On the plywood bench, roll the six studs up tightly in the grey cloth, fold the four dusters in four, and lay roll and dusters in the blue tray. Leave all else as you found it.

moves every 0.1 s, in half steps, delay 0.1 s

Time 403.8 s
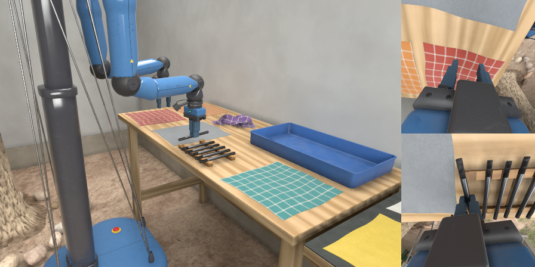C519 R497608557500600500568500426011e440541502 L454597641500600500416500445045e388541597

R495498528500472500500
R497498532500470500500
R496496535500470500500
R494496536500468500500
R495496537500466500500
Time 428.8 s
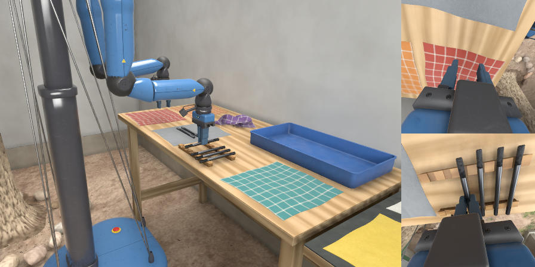C519 R507609537500600500557500418011e436541501 L454597641500600500416500445045e388541597

R493496514500488500500
R491496519500484500500
R489496525501480502500
R485496531501476502500
R482496534500474500500
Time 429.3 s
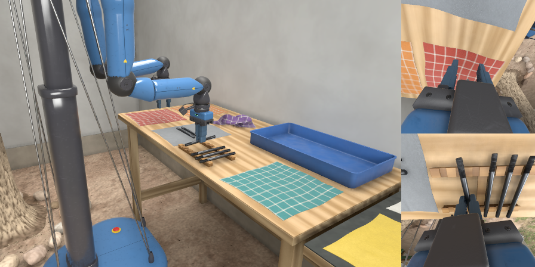C519 R504608542500600500569500428011e437541501 L454597641500600500416500445045e388541597

R480496539500472500500
R477496543500468500500
R476498545500466500500
R477498547501466502500
R476496550501464502500
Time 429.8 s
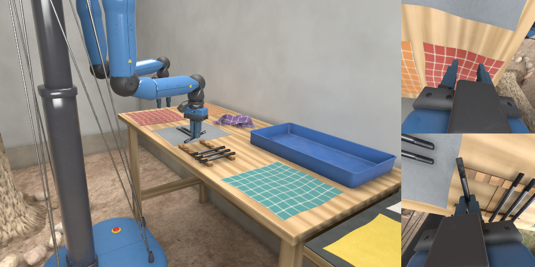C519 R499608553500600499586500449011e439541501 L454597641500600500416500445045e388541597

R475496552502462499500
R473498553502462499500
R475498552501462502500
R475496552501462502500
R474496551500462500500
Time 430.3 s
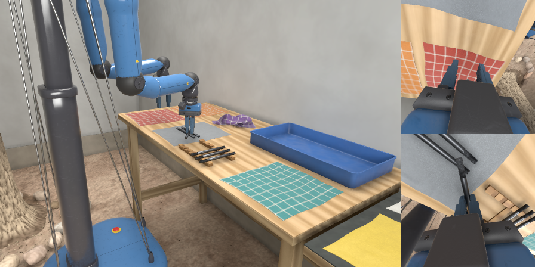C519 R491607569500600500599500486011e443541505 L454597641500600500416500445045e388541597

R476498550500464500500
R477498547501464502500
R479498546503466501500
R479498542502468499500
R482498538500470500500
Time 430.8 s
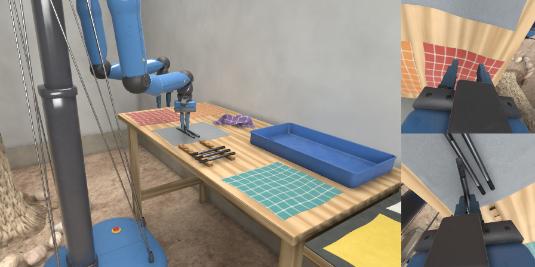C519 R486607581500600500598500517011e446540512 L454597642500600500416500445045e388541597

R485496535500472500500
R487498530500476500500
R489498525500480500500
R493498518500482500500
R495502513501484502500
